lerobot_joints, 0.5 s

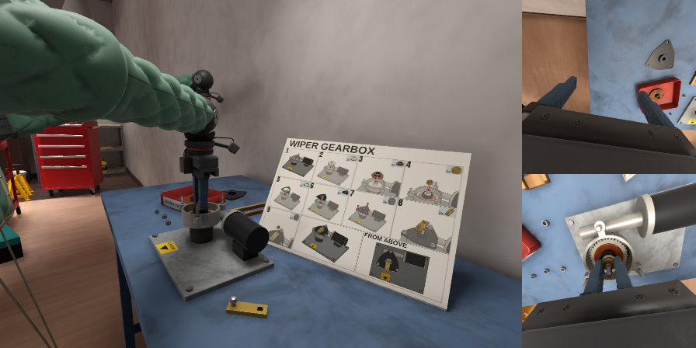R joints 113 60 -111 121 -81 83 -131, 657 -295 972, 0 0 -100, 16 -99 0, 20. L joints 106 48 -91 95 102 -100 48, 809 275 1124, 0 0 -100, 0 -100 0, 110. Torso joints 584. Camera 518 -903 1183, 44 87 -22, 90 -44 3
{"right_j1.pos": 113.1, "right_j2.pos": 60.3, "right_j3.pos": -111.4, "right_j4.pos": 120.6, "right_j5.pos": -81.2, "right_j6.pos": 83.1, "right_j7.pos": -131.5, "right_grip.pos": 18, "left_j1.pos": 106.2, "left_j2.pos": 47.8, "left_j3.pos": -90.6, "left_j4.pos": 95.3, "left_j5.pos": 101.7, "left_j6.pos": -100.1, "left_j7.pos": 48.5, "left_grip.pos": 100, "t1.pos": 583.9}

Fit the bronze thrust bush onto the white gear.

{"right_j1.pos": 113.8, "right_j2.pos": 60.0, "right_j3.pos": -112.4, "right_j4.pos": 120.6, "right_j5.pos": -81.2, "right_j6.pos": 82.7, "right_j7.pos": -131.4, "right_grip.pos": 31, "left_j1.pos": 106.2, "left_j2.pos": 47.8, "left_j3.pos": -90.6, "left_j4.pos": 95.3, "left_j5.pos": 101.7, "left_j6.pos": -100.1, "left_j7.pos": 48.5, "left_grip.pos": 100, "t1.pos": 583.5}
